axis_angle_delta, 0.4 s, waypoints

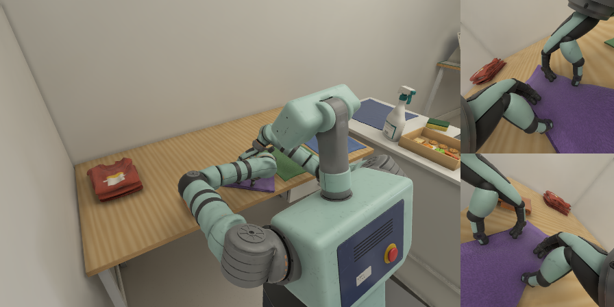R 613 -121 798, -19 19 -96, 55 83 5, 41, tips 13 12 104, 18 66 105, 3 66 105. L 550 -74 800, 17 -21 -96, -88 -48 -5, 42, tips 13 -12 104, 17 -66 105, 3 -67 106. Base. Camera -162 439 1523, 71 -44 -55, -55 -83 -4

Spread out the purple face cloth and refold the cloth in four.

right position: -0.1 0.0 -0.2; rotation: -0.15 0.96 0.24 0.1; gripper: 4.0; thumb: 0.0 0.2 0.0; index: 0.0 -0.2 0.0; middle: 0.0 -0.2 0.0
left position: 0.1 -0.1 -0.3; rotation: -0.30 0.91 -0.27 0.1; gripper: 3.9; thumb: 0.1 -0.3 0.0; index: 0.0 0.2 0.0; middle: 0.0 0.3 0.0
base: 0.0 0.0 0.0
